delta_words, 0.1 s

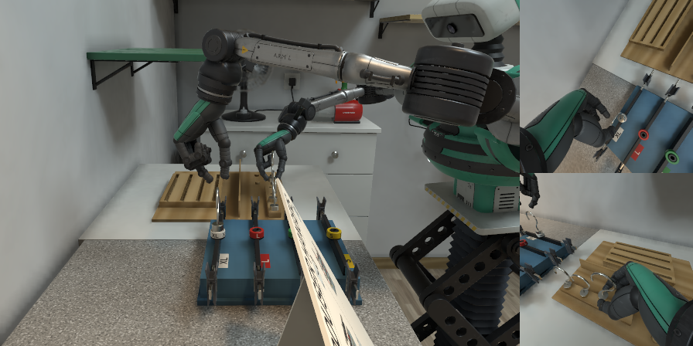R 38 350 1091, 9 82 -57, -99 0 -16, 7, tips 15 31 124, 15 62 125, 7 45 63, -10 41 57, -22 41 51. L -74 235 736, 33 94 -13, 87 -35 -34, 8, tips 15 -31 124, 16 -63 125, 7 -44 74, -10 -41 66, -21 -39 60. Base. Camera 421, 1 30 95, 100 -2 0

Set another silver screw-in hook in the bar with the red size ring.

R left 1 up 48 near 2 ccw 1 close 7t501513497i502487496m500500500r500501499l500501500 L right 1 up 2 near 1 tipaway 1 ccw 1 close 8t501490497i501510497m500500497r500500497l500500497 B500500500
